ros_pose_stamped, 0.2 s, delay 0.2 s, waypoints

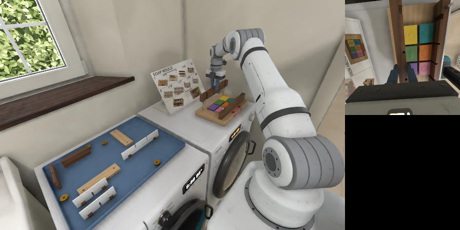R 571 -501 994, -1 1 -100, -100 -2 1, 22. Base. Camera 78 351 1424, 61 -57 -54, -71 -70 -7
pose: {position: {x: 0.5708, y: -0.5012, z: 0.9943}, orientation: {x: 0.715, y: -0.699, z: -0.005, w: 0.000}}
gripper: {position: 0.0216}
base: {forward: 0.0000, left: 0.0000, turn_left: 0.000}

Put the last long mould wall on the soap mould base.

pose: {position: {x: 0.5708, y: -0.5011, z: 0.9847}, orientation: {x: 0.716, y: -0.698, z: -0.004, w: 0.000}}
gripper: {position: 0.0000}
base: {forward: 0.0004, left: 0.0000, turn_left: 0.000}
